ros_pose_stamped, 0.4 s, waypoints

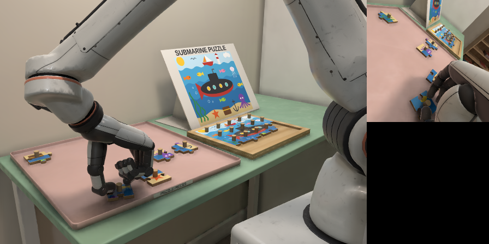R 419 290 15, -1 0 -100, 25 -97 0, 10, tips 24 44 155, 25 89 157, 9 62 106, -14 57 94, -30 56 84. Base. Camera -204 538 374, 80 -53 -30, -55 -83 -1
pose: {position: {x: 0.4188, y: 0.2902, z: 0.0153}, orientation: {x: -0.992, y: -0.125, z: 0.003, w: 0.002}}
gripper: {position: 0.0097}
thumb: {thumb_x: 0.0242, thumb_y: 0.0442, thumb_z: 0.1547}
index: {index_x: 0.0250, index_y: 0.0888, index_z: 0.1567}
middle: {middle_x: 0.0090, middle_y: 0.0617, middle_z: 0.1055}
ring: {ring_x: -0.0141, ring_y: 0.0571, ring_z: 0.0937}
little: {little_x: -0.0302, little_y: 0.0555, little_z: 0.0843}
base: {forward: 0.0000, left: 0.0000, turn_left: 0.000}

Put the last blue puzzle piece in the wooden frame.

pose: {position: {x: 0.4184, y: 0.2901, z: 0.0090}, orientation: {x: -0.992, y: -0.125, z: 0.002, w: 0.002}}
gripper: {position: 0.0100}
thumb: {thumb_x: 0.0243, thumb_y: 0.0448, thumb_z: 0.1548}
index: {index_x: 0.0245, index_y: 0.0881, index_z: 0.1565}
middle: {middle_x: 0.0089, middle_y: 0.0614, middle_z: 0.1054}
ring: {ring_x: -0.0142, ring_y: 0.0572, ring_z: 0.0936}
little: {little_x: -0.0305, little_y: 0.0554, little_z: 0.0846}
base: {forward: 0.0000, left: -0.0001, turn_left: 0.000}
